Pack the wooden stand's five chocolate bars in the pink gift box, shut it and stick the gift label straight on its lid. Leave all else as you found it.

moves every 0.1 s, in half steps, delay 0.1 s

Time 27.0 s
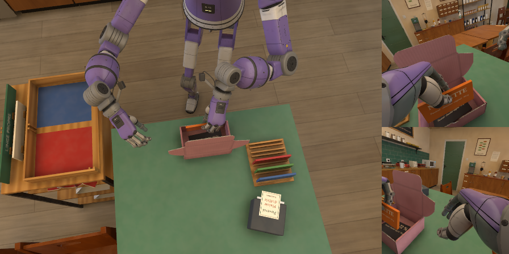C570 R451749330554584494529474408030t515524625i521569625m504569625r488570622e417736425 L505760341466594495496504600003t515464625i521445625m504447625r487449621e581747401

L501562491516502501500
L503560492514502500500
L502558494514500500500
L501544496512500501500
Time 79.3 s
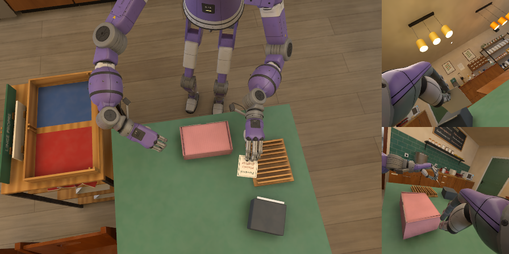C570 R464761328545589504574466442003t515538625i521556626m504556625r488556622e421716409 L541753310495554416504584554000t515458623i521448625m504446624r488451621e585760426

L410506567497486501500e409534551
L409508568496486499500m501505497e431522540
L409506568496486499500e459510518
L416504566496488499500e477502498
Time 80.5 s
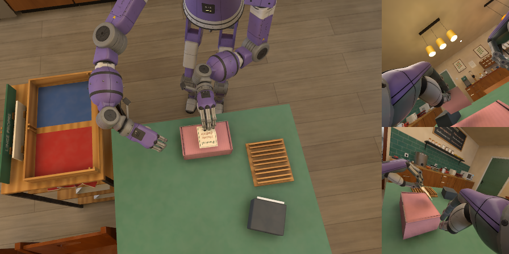C570 R464761328545589504574466442003t515538625i521556626m504556625r488556622e421716409 L506755338510550414494587549000t515458623i521448625m505447624r488451621e562767433

hold
hold
L500502500
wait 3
R532502500 L500512500501498503500e502500497
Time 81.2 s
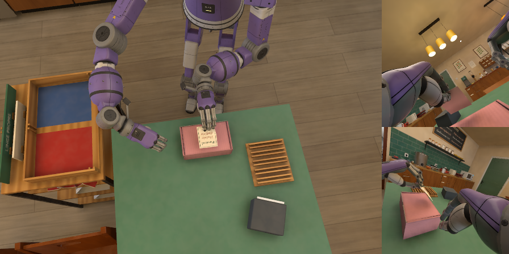C570 R464761328545589504574466442003t515538625i521556626m504556625r488556622e421716409 L506755338510550414494587549000t515458623i521448625m505447624r488451621e562767433

R563502500 L499522502499498504500e507498493
R589504498 L499526504499498504500e508498491
R597502497500500500500 L499526504498500506500t503490497m500505498e509498494
R606504498 L498526506e506500499
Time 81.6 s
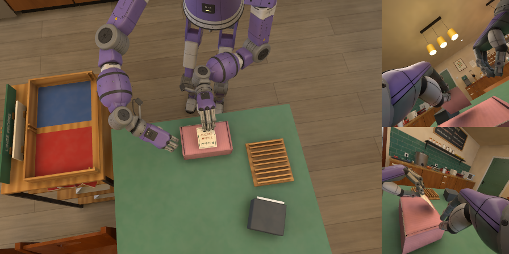C570 R478761327545589504574466442003t515538625i521556626m504556625r488556622e422717408 L506760339510550414491587549000t515458623i521448625m505447624r488451621e563767432

R600504499 L497524508501500503500e502500504
R597510501 L498524510
R584518505 L499524512
R569526509e530510489 L499526512
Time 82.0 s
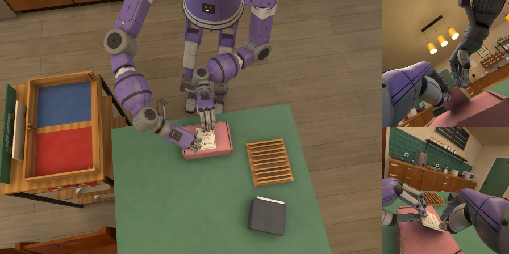C570 R501764327545589505574466442003t515538625i521556626m504556625r488556622e432719404 L505765341509550414489587549000t516459623i521448625m505447624r488451621e564767433

R554530510 L499524509m500506497
R530530506 L499514504
R510528502 L500504500
R500526500
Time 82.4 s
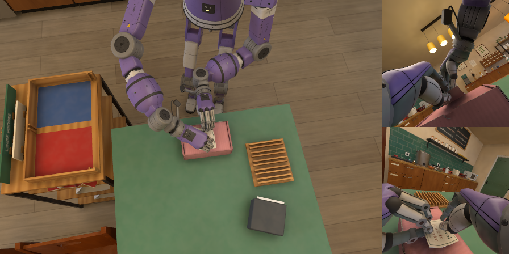C570 R508769329545589505574466442003t515538625i521556626m504556625r488556622e435721403 L505769342509550414489587549000t516459623i521448625m504447624r488451621e564767434

R498522499
R500518500
R499518502t499497500
R501518503
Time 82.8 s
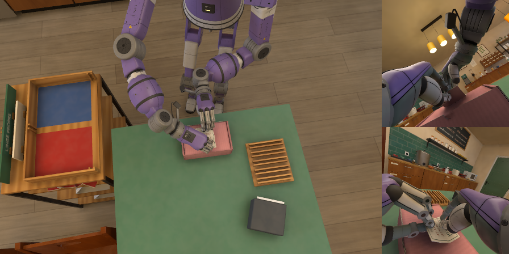C570 R508772328545589504574465442000t517541624i521556626m504556625r488557622e437723403 L505769342509550414489587549000t516459623i521448625m504448624r488451621e564767434

Rt498495501
Rt497495501
Rt497494502
Lt502491497i499507498m500504498
Rt496493502 Lt501497499i500502499m500501499
Rt496492502 Lt500501500i500499500m500499500r500499500
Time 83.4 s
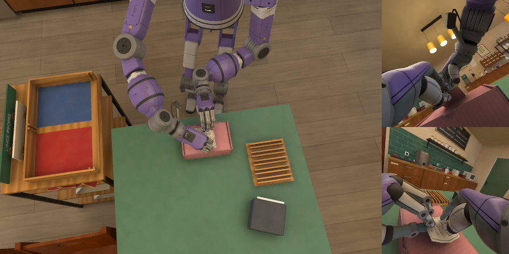C570 R508772328545589503574465442000t517541624i521556626m504556625r488557621e437723403 L505769342509550414489587549000t516459623i521448625m504447624r488451621e564767434

Lt500502500m500499500r500498500
Rt495491502 Lt500502500i500498500m500498500r500497500
Rt495491502 Lt500502500i500497500m500497500r500497500
Rt495490502 Lt500506500i500493500m500494500r500493500
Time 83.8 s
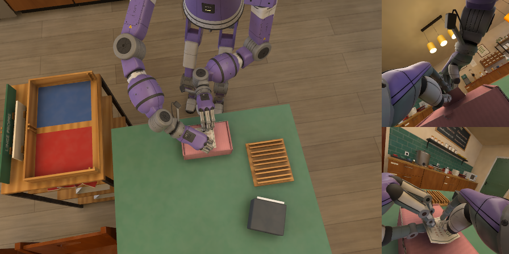C570 R508772328545589503574465442001t516540624i521556626m504556625r488557621e437723403 L505768342509550414489587549001t516462624i521446625m504445624r488448621e564767434

Lt500507500i500493500m500494501r500491500
Rt495489502 Lt499508500r500491501
Rt494489502 Lt499506500
Rt494488502 Lt499504501m500499501
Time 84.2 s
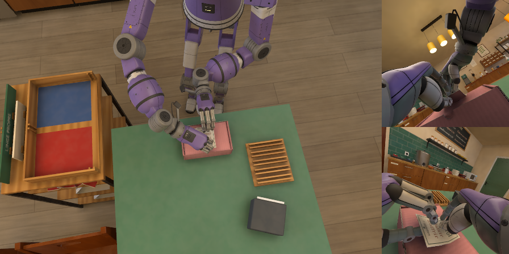C570 R508772328545589504574465442001t516540624i521556626m504556625r488556621e437723403 L505768342509550414489587549016t515470624i521439625m504439625r488438621e564767434

Li500499500r499499500
Rt494488503r500500501 Lm500499500
Rt494487503 Lt500499500
Lt500498500
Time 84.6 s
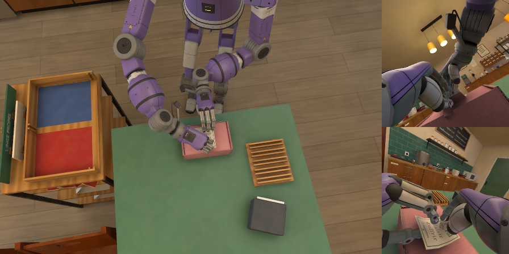C570 R508772328545589504574465442001t516540624i521556626m504556625r488556622e437723403 L505768342509550414489587549019t515472625i521438625m504438625r487438622e564767434

Rt494486502 Lt500498500
Lt500498500
Lt499498499
Rt494486503 L499500494
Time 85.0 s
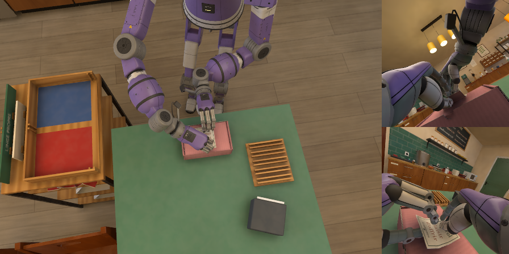C570 R508771328545589504574465442002t515539624i521556626m504556625r488555622e437723403 L505768342509550414489587549017t515470625i521438625m504438625r487437622e564767434

Rt494485503r499501501
Lt500499500
Rt494484502 L501502498
Rr500502500
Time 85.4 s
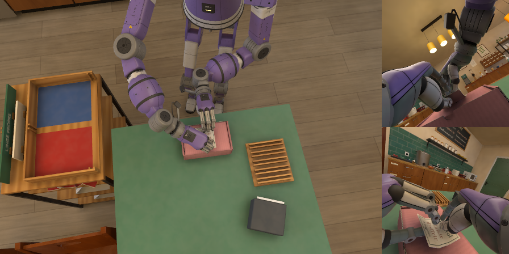C570 R508771329545589504574465442002t515539624i521556626m504556625r487555622e437723403 L505768341509550414489587549016t515468624i521438625m504438625r487437622e564767434

L499502502
Rt494484503 L498502506
L498502513
Rt494483503 L497500518499500502500t500500501
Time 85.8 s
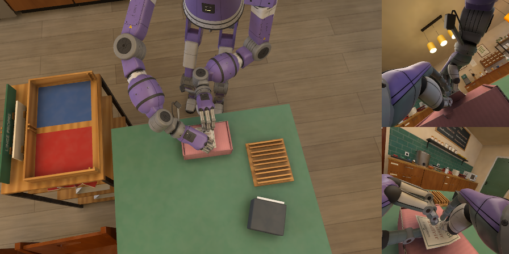C570 R508771328546589504574465442002t515539624i521556626m504556625r487557622e437723403 L505769343509550414489587549017t515469625i521438625m504438625r487437622e564767434

Rr500499500 L496498524t499499500
L494496530500500500500
L493492534t499498499
L493488539
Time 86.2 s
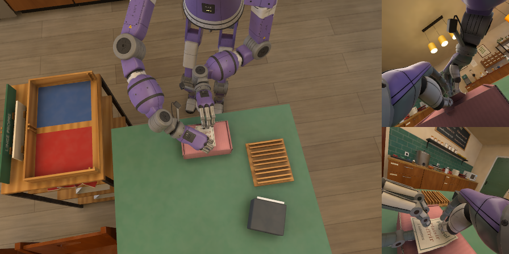C570 R508771328545589504574465442005t517536625i521556626m504556625r487556622e437723403 L505768347509549413489587548017t515470625i521438625m504438625r487437622e564768437

Rt492487501 L493488534
Rt490488501 L494492520
Lt500497498
Rt490488502 Lt500498499
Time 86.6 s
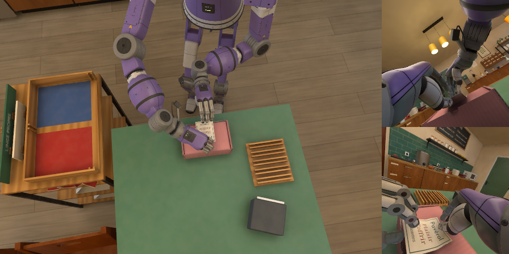C570 R508771329545589504574465442004t517537624i521556626m504556625r487556622e437723403 L504767351509549413489587548016t515469625i521438625m504438625r487437621e564768440

hold
Rt490488502 Lt500501500
L501504498
R498518499t490489501 L502516501502502494500
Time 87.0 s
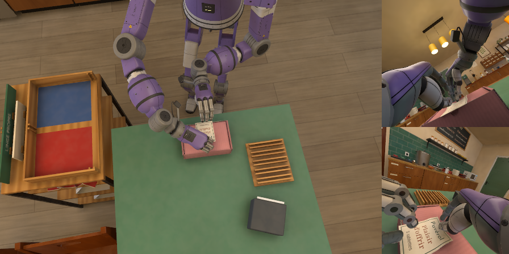C570 R508771329545589504574465442004t516537625i521556626m504556625r487556622e437723403 L504767352509549414489587548015t515468624i521438625m504438625r487437621e564768440

R498516499 L504530505502504490500
R497514498t490489501 L503538502501504491500
L501534496
Rt490490501 L501522488
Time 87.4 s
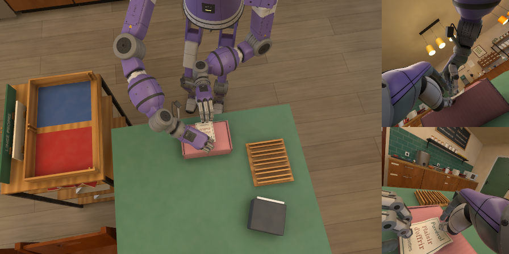C570 R509771329545589505574465442004t515537625i521556626m504556625r487556622e437723403 L504772353510550414494587549015t515468624i521438625m504438625r487437622e566768441

Rt490491501 L500508483
L501498484
L501490488
Rt492491501 L501486491t501499500
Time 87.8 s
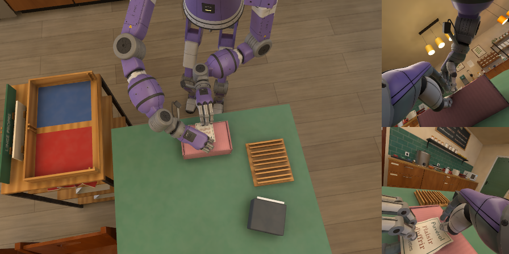C570 R508771329545589504574465442003t513538624i521556626m504556625r487556622e437723403 L504773350509550414494587549017t514470624i521438625m504438625r487437622e566768439

L501484491t501498500
Rt494491501 L502484490t501496500
Rt495490501 L502486487500500500500t501494500
Rt496490502 L501492488
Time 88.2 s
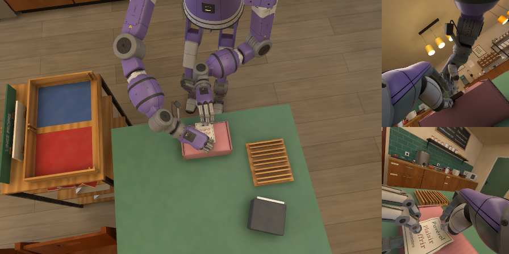C570 R508771329545589504574465442002t512539624i521556626m504556625r487556622e437723403 L505770349510550414494587550016t515469625i521438625m504438625r487437622e566768439

Rt497490502 Lt500499500
hold
Rt498490502
hold
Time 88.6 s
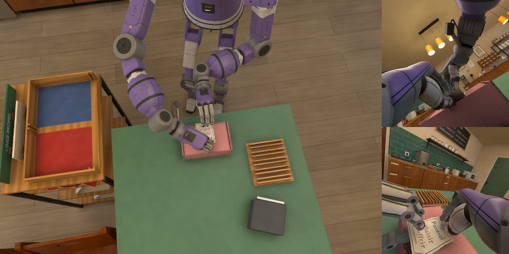C570 R508771328545589504574465442002t513539624i521556626m504556625r487556622e437723403 L505769348509550414494587549015t516468625i521438625m504438625r487437622e566768438

Rt498490502
Rt499490503 L500502500
hold
L500502500
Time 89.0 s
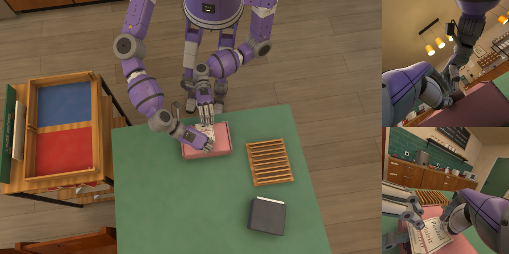C570 R508771328545589504574465442002t513539624i521556626m504556625r487556622e437723403 L505770348509550414494587549015t516468625i521438625m504438625r487437622e566768438

Rt499489502
Rt500489502
hold
L501502496504500501500
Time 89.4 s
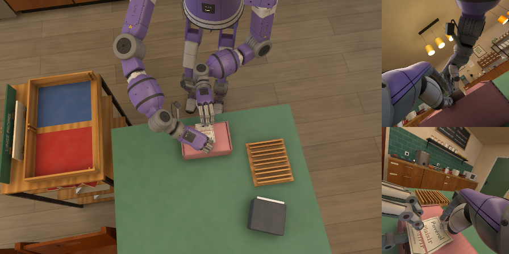C570 R508771328545589504574465442002t514539624i521556626m504556625r487556622e437723403 L505770348510550414494587549015t516468625i521438625m504438625r487437622e566768438

Rt500488502 L501502491513500502500
L501500484520500502500e496500492
L503500482525500503500e497498483
Rt501488503 L501500484520500502500e501496481
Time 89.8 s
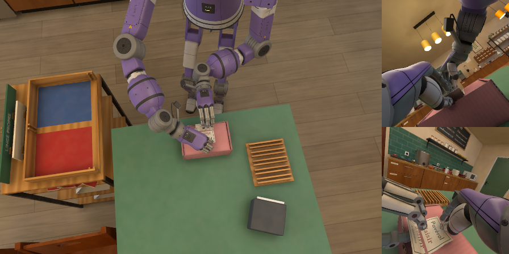C570 R508771328545589504574465442002t514539624i521556626m504556625r487556622e437723403 L505770346509559419493581558015t516468625i521438625m504438625r487437622e565768438

Le501498488
hold
hold
hold
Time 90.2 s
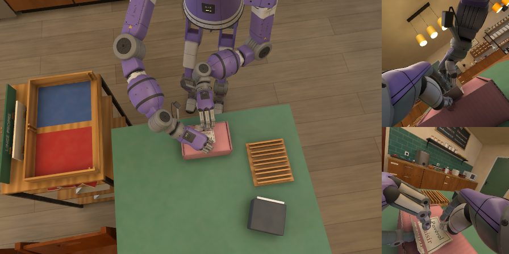C570 R508771328545589504574465442002t515539624i521556626m504556625r487556622e437723403 L505770345509564424493577564015t516468625i521438625m504438625r487437622e565767435

hold
Rt501489503 L500502500504500501500t499494499i500504500m500505500r500505500
L501502503509500501500
L499502504509500501500t500495500i500504500m500505500r500505500
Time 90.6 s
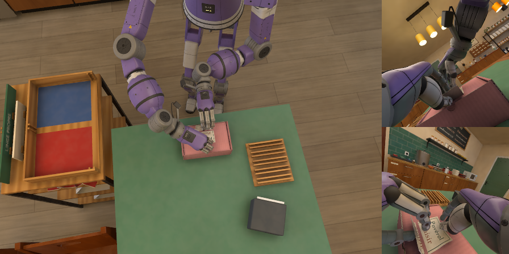C570 R508771328545589504574465442002t515539624i521556626m504556625r487556622e437723403 L505771345508566425493575566008t515464624i521441625m504442625r487441622e565768435

L499504504507500500500t500497500i500504500m500505500r500505500
L499502504507500500500t500497500i500504500m500505500r500505500e502500497
R499510504t501488502 L499502504509500501500t500496500i500504500m500505500r500505500e506498492
R491494506 Lt500496500i500505500m500504500
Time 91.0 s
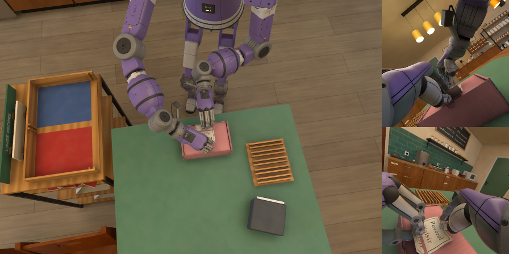C570 R508771328545589504574465442002t515539624i521556626m504556625r487556622e437723403 L505771346508570429492572569000t515461624i521445625m504447625r487446622e564768435

R478478507502502501500 Lt500498500i500502500m500501500r500504500
R453478501 Lt501496498i500501499m500502499r501502499
R429488497t499505499e464490514 Lt501491496i499503498m500502498r501503499
R425502496t499509498e472496512 Lt501488495i499504498m500503498
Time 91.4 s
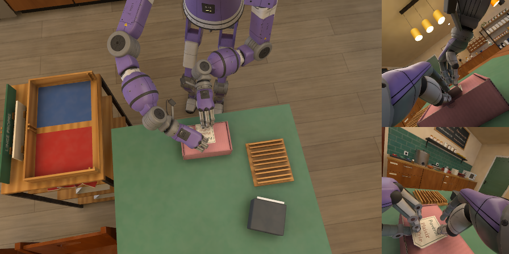C570 R499768329545589504574466441013t516528626i521556626m504556625r487556622e430721405 L505771347508571430492571570000t515460624i521447625m504448626r488449622e565767435

R435508496t499509498e480500511 Lt501489496r500501500
R460520499 Lm500504498
R481530499
R496524499 Lr500501499
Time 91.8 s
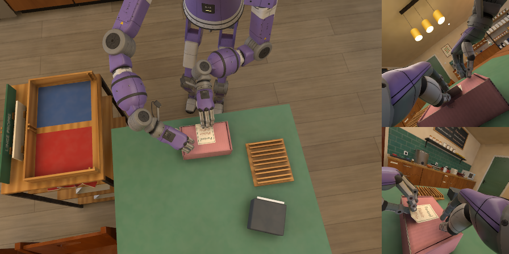C570 R489771328545589504573466441004t515537624i521556626m504556625r487556622e428722407 L505771347508571430492571570000t515459624i521447625m504448625r487449622e565767435

Lr500502499
Li500505498
Lr500501500
hold
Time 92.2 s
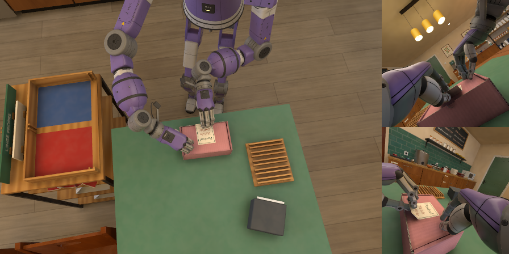C570 R489772328545589504573465442003t515539624i521556626m504556625r487556622e429722407 L505771347508571430492571570000t515459624i521447625m504448625r487450621e565767435

L501494498496500499500
Rt499499501r501500500 L501486496490500500500
L502478494487500498500
Rt499498501 L502476494488500499500
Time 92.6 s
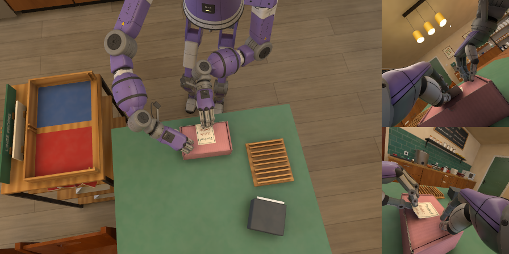C570 R489772328545589504573465442002t516539624i521556626m504556625r488557622e429722407 L505769346508568427492574567000t515459624i521448625m504448625r487450621e565767434

L501476491488500499500
Rt498496501 L501472488487500498500
Rr499499499 L501470488484500499500
L503468482482500497500
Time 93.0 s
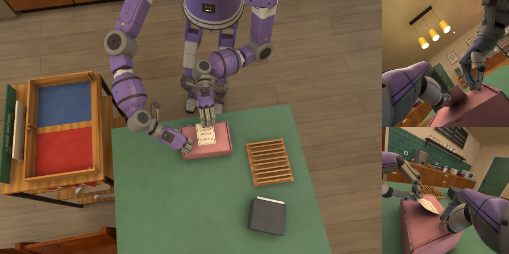C570 R489772328545589504573466441001t516540624i521556626m504556625r488557622e429722407 L505763344509560421493580560000t515459624i521447625m504448625r487450621e566767433

Rt498495501 L504472473482500497500
L503476468484500499500
Rt497494501r500501501 L502486477
Le505496489
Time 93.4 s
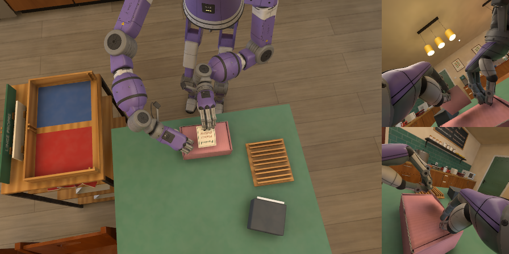C570 R489772328545589504573466441002t516539624i521556626m504556625r487556621e429722407 L506757338509550414494586550000t515459624i521447625m504448625r487450621e566766429

L501500498498500499500
Rt497494501
L500502500500500500500t500491497r500501500
R502506501t497494501 L498504499
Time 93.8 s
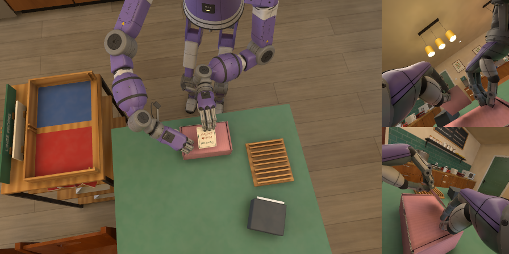C570 R489772328545589504573466441002t516539624i521556626m504556625r487556621e429722407 L506757338510550414495587549000t515459624i521447625m504448625r487451621e566765428

R507486497 L501516496499504497500
R515468493t497494502 L500530493500508493500
R536470483t500499501 L499538502502506494500r501501499
R555490477t502503499 L498538510502504497500
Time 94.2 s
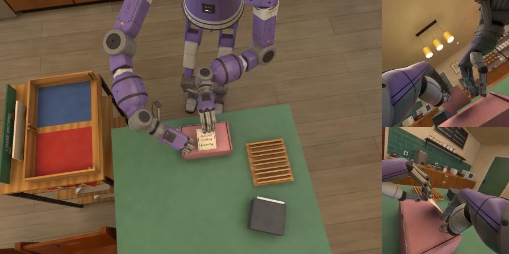C570 R491767327545589504573466441008t513533625i521556626m504556625r487557622e429721406 L506761337508550414499587550000t515459624i521447625m504448625r487451621e568765428

R560502476t502504499 L497538515
R551506479t502503499 L499534512
R529516486 L499524509
R511524495 Lr500499500
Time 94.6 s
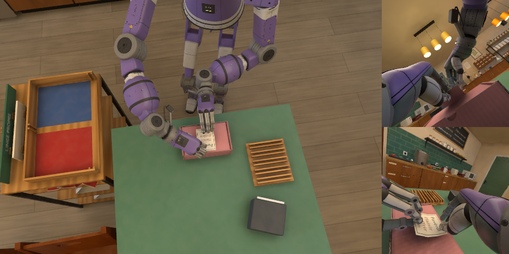C570 R502768323545589504574466442004t515537624i521556626m504556625r487557622e439720401 L505769340508550414500586550000t515459624i521447625m504448625r488452620e569766430

R500526500
R500520500
R500514500t499500500
R502510501
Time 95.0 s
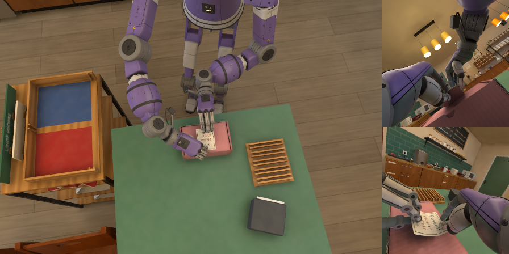C570 R503771322545589504573466441001t517540624i521556626m504556625r487557622e443722401 L505769340508550414500586550000t515459624i521447625m504448625r488451620e569766430

R502496501t497497501
R509484501t497496501e488488496
R544484504e502488494
R575494508t500499500e523496492
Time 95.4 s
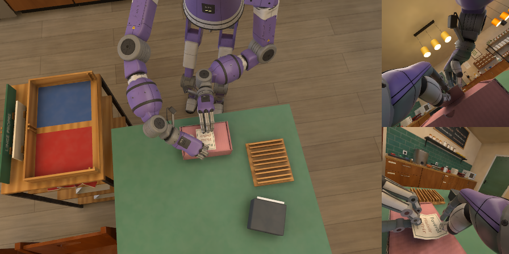C570 R506769322545589504573466441004t514537624i521556626m504556625r487557622e442720400 L505769340508550414500586550000t514459624i521447625m504448625r488451620e569766430

R564512510e529508496
R527524504t501501500e522512500
R500520500e510510502
R499510502e504504501
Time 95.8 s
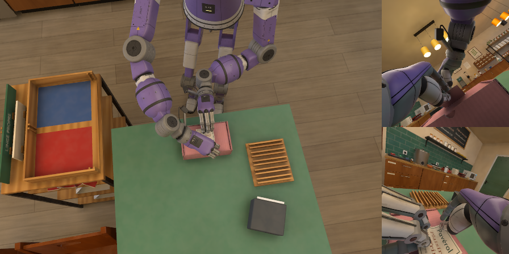C570 R514771323545589504573466441001t516540624i521556626m504556625r487557622e446721400 L505769340508550414500586550000t514459624i521447625m504448625r488451620e569766430

R502496501t499496501
R498484503t498495502
R476482517
R455490530t500499500 L499500497
